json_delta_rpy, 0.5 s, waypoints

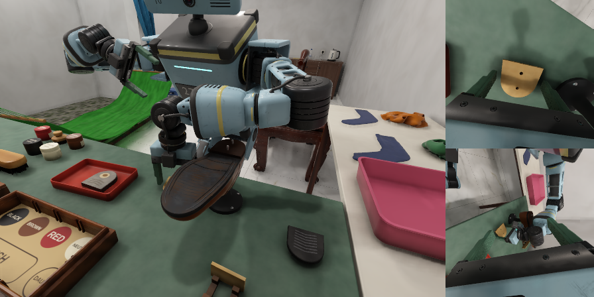R 354 -34 279, -14 86 -49, -9 48 87, 110. L 463 156 28, -1 1 -100, -36 93 1, 93. Base. Camera 825 503 400, -77 -43 -47, -50 86 3

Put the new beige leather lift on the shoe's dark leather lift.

{"right": {"position": {"x": -0.1, "y": 0.2, "z": 0.0}}, "left": {"position": {"x": 0.2, "y": -0.3, "z": -2.6}, "rotation": {"roll": 0.0, "pitch": -0.1, "yaw": 0.0}, "grip": 0.48}}
